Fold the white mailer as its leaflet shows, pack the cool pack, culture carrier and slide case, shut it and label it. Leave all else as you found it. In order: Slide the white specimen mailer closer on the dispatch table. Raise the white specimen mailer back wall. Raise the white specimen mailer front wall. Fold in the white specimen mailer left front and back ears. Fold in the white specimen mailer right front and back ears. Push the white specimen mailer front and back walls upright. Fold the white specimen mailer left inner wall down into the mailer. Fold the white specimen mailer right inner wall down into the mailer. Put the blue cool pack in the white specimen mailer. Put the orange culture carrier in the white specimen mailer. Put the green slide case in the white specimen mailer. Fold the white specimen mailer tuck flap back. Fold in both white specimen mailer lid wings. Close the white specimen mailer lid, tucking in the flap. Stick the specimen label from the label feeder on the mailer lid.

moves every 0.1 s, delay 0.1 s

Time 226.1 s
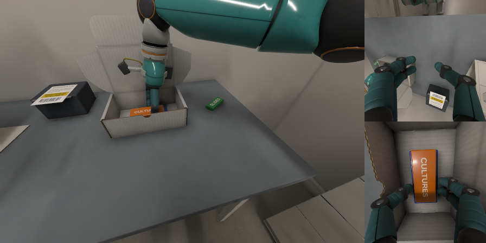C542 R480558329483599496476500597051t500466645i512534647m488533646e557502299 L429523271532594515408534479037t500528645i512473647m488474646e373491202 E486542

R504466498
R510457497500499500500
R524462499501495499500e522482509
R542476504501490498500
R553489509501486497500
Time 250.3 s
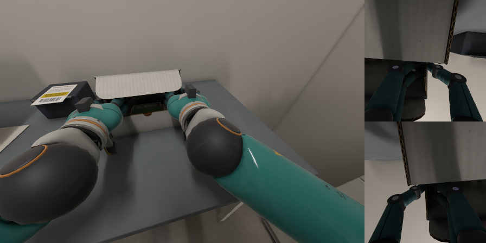C542 R500544330478518596402497478000t500493645i512508647m488508645e575545235 L455543319474518595404503474000t500510644i512495645m488496645e414536214 E486542

R502503502t500498500i500502500m500502500
R504502499t500497500i500503500m500503500
R508500485t500497500i500504500m500504500 Lt500489495m500507496
R512497468t500492499i500508500m500508500
R514495461t500484500i500515500m500516501
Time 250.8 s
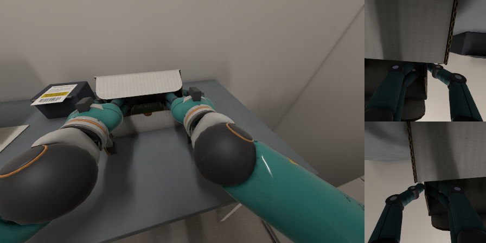C542 R503544325478519596403498478006t500489646i512512647m488512646e577545232 L455544319475518595404503474000t500510644i512495645m488496645e414536214 E486542

R514494463499499501500t500477500i500522500m500523501
R516491479491495505500t500473500i500526500m500528501e529493493
R518488495483489509500t500472500i500528500m500529500e546487529
R518486502479486511500t500472500i500528500m500529500e559476554
R517487501477486511500t500479500i500522500m500523499e562463562
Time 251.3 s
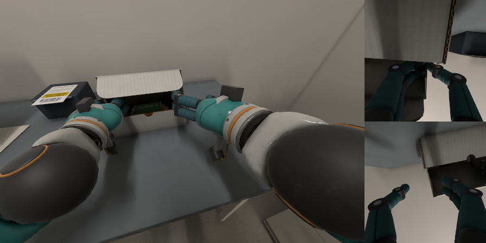C542 R512540313465533588406484469074t500454646i512544647m488546647e592542227 L455544319475518595404503474000t500511644i512495645m488496644e414536214 E486542

R516485502476487512500t500487499m500518498e561449562
R517487503475488512500i500506499m500512498e558437554
R513488506471497514500t500498500m500502499e536450540
R505490510466513516500m500496500e501482529 Lt500490496i500512493
R499493513463523516500m500494501e478505526
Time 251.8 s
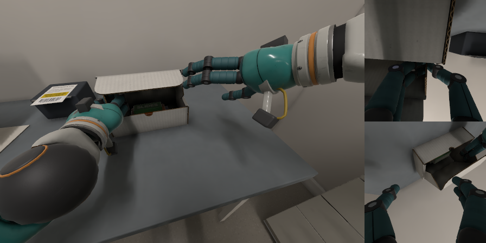C542 R519533315444557560419446476110t500437645i512562647m488567646e621517255 L455544319474518595404502474000t500511644i512495645m488496644e414536214 E486542

R498494514462525515500e472510525
R499495515461525515500
R499494515461526516500
R498495514462526515500
R499495514462526515500
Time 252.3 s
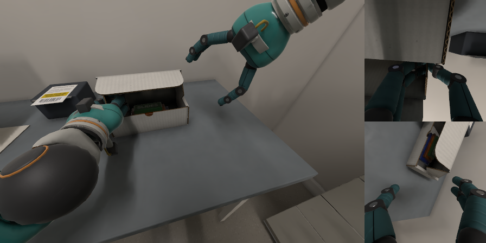C542 R519530322448577536447438557108t500437646i512562647m488562647e607520268 L455544319474519595404503473000t500511644i512496645m488496644e414536214 E486542

R500495515462526515500
R500495515462526516500
R497497517462525515500
R492500521461524514500
R491501518469518511500
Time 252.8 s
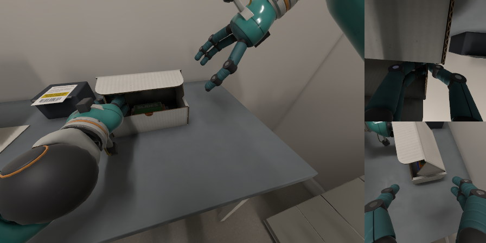C542 R517528330436576506499491600108t500437646i512562647m488562647e594522275 L455544319474519595404503473000t500511644i512496644m488496644e414536214 E486542

R495501509486508505500
hold
hold
hold
hold
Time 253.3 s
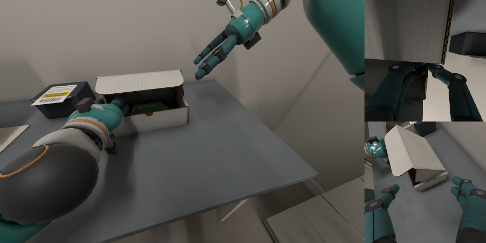C542 R515528333431572499511512599108t500437646i512562647m488562647e589522278 L455544319474519595404503474000t500511644i512496644m488496644e414536214 E486542

R501501501
hold
hold
hold
R488506517483506505500
R476511533467512509500
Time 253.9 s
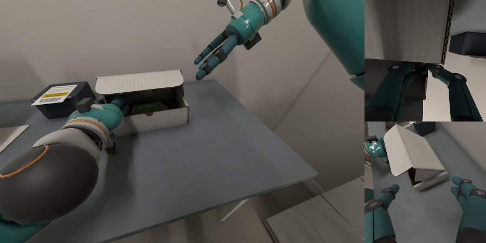C542 R515529334430571498512515598108t500437646i512562647m488562647e589522278 L455544319474519595404503474000t500511644i512496644m488496644e414536214 E486542

R470512536464513510500
R471511532468513509500
R471512525472511508500
R468517509483507505500
R465521495
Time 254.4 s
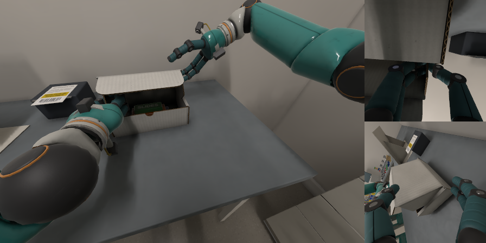C542 R499535349417550477524570568108t500437646i512562647m488562647e569514291 L455544319474519595404502473000t500511644i512496644m488496644e414536214 E486542

R470520488502500500500
R478515488504498500500
R489508493
R496502498
R500500500
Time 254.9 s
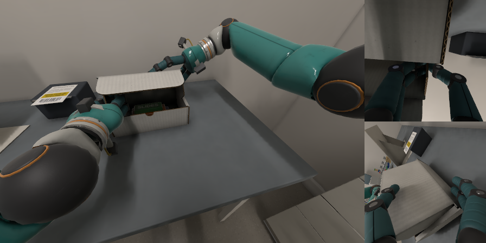C542 R487543345417550477523569569108t500437646i512562647m488562647e562517288 L455544319474519595404503474000t500511644i512496644m488496644e414536214 E486542

hold
Lt500492497i500508496m500506497
R501501499501499501500 L498502500t500498499i500502499m500502499
R502502497502499501500 L497502500t500501500i500499500m500499500
R502502496502499501500 L496502500t500502500i500498500m500498500
R502502497502498500500 L497501495t500503500i500496500m500497500
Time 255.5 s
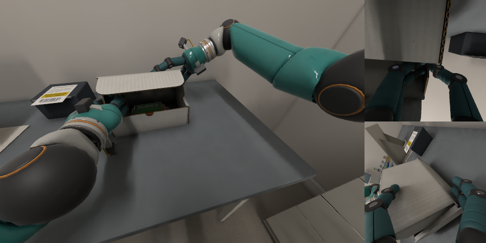C542 R487543344416550477521568570108t500437646i512562647m488562647e562518288 L454544319475519595404503474001t500513645i512495644m488494645e414536214 E486542

R502502497503498500500 L501498475t500504500i500494500m500495500
R502502497503498501500 L506495456t500513500i500482501m500483500
R502502497 L509493447t500521500i500475501m500473500
Rt500501500 L515489451500502500500t500517501i500478502m500474501
L535477470497510501500m500486501e502502494
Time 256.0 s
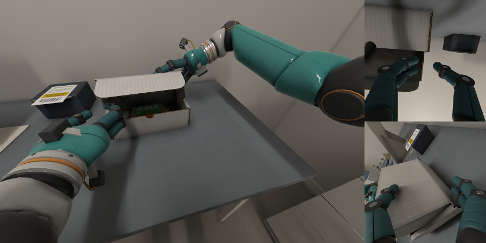C542 R488544342416550477519566573109t500436646i512562647m488562647e563519287 L457542299475520595403502474038t500529645i512475646m488474646e413537201 E486542

R500501500 L555467490495519502500m500496501e506501523
Rt500502500 L565470507496525502500e507499540
L566478519498528501500t500501500e505493550
L566484528499530500500e502486558
L560490530500528500500e501481556
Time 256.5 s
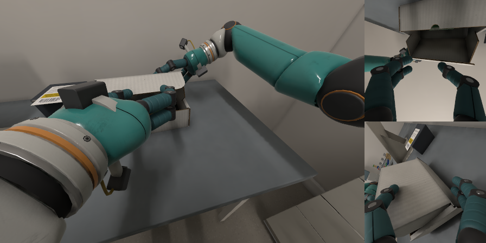C542 R488544342416550477519566573109t500436645i512562647m488562647e563519286 L489528300514525596401500514052t500535646i512466647m488465647e415537213 E486542

L535503521500517500500e499487531
Rt500503501 L511515511
L499521507
L497521508
L496520511
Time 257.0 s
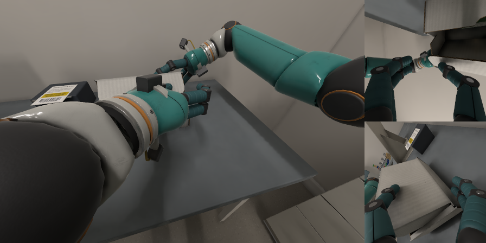C542 R488544342416550477519566573107t500438646i512562647m488562647e563519287 L502532308533525591406499534052t500535646i512466647m488465647e416533226 E486542

L496517514
L496514517
R500501500501499500500t500500499 L496511516t500502500
R502502498505497501500t500499500 L498511509
R504504496509495502500 L499511501t500503500
